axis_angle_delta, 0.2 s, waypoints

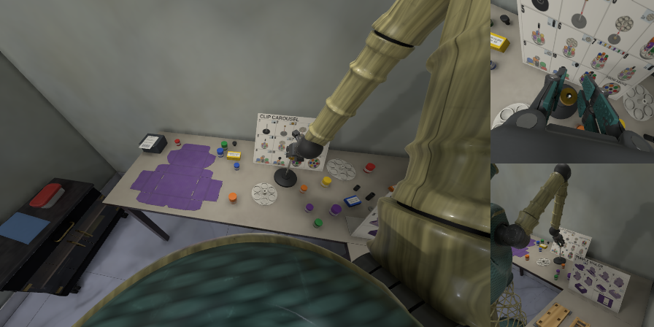R 637 -353 205, 62 -15 -77, -23 -97 0, 31. Base. Camera 126 -16 781, 64 -13 -76, -19 -98 0

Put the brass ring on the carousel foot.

position: 0.0 0.1 -1.0; rotation: 0.98 0.19 0.04 0.1; gripper: 2.5
base: 0.0 0.0 0.0
